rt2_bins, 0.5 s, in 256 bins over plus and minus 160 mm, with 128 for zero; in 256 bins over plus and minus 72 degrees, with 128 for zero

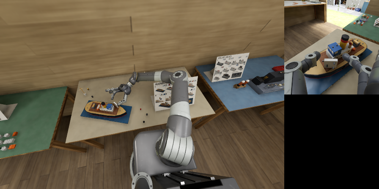R 501 326 162, -56 72 -41, 78 63 3, 62, tips 0 -44 176, 30 125 157, 0 42 178, -30 125 157. Base. Camera 12 148 923, 57 -7 -82, -12 -99 0

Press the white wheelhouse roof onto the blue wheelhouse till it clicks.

0 128 128 128 128 128 128 150 128 128 128 128 128 128 128 128 128 128 128 128 128 128 128
